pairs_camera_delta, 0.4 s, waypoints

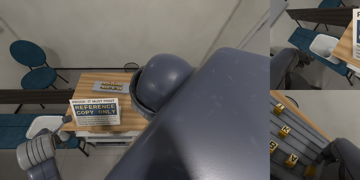R 376 -57 953, 0 58 81, -12 -81 58, 9, tips 15 30 125, 15 62 126, 7 44 67, -10 41 60, -22 40 55. L -354 230 502, 0 59 81, 88 38 -28, 96, tips 15 12 123, 21 -106 124, 4 -106 125, -13 -107 122, -28 -104 102. Base. Head -62 54. Camera 772, 0 -59 -81

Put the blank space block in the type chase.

R: position x=-14 y=-16 z=-24 rotation rx=-0.5 ry=-0.1 rz=+0.6 grip=-9 thumb thumb_x=+0 thumb_y=+7 thumb_z=-2 index index_x=+1 index_y=-8 index_z=-2 middle middle_x=+0 middle_y=+0 middle_z=+0 ring ring_x=+0 ring_y=+0 ring_z=+0 little little_x=+0 little_y=+0 little_z=+0 | L: position x=+0 y=+0 z=+0 rotation rx=+0.0 ry=+0.1 rz=-0.1 | base forward=+0 left=+0 turn_left=+0.0 | head pan=+0.1 tilt=+0.0
